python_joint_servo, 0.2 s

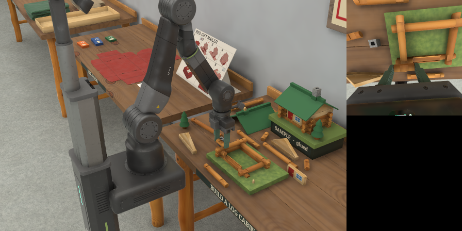R joints 0 29 120 -1 31 -1, 372 -65 91, 0 -1 -100, 4 -100 1, 53. Torso joints 488. Base. Camera -432 -1228 1036, 39 77 -50, 88 -47 -4
arm.servo_j([-0.007, 0.509, 2.089, -0.017, 0.542, -0.014])
arm.gripper.move(0.053)
torso.move(0.488)
base.move(0.000, 0.000, 0.000)

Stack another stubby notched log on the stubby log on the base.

arm.servo_j([-0.007, 0.515, 2.092, -0.017, 0.533, -0.014])
arm.gripper.move(0.043)
